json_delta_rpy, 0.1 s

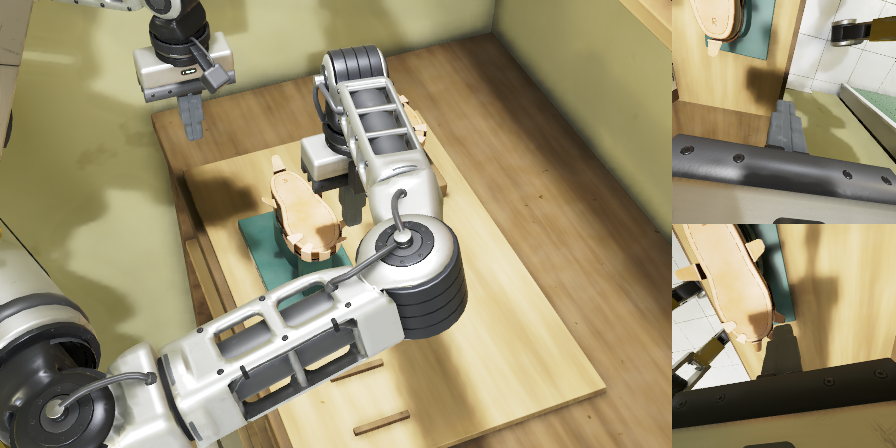R 482 -58 163, 0 0 -100, 94 -34 -1, 0. L 407 162 198, -1 0 -100, -94 35 1, 0. Base. Camera -57 -660 1004, 44 52 -73, 76 -65 0

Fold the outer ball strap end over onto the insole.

{"right": {"position": {"x": 0.6, "y": 0.6, "z": -6.4}}}
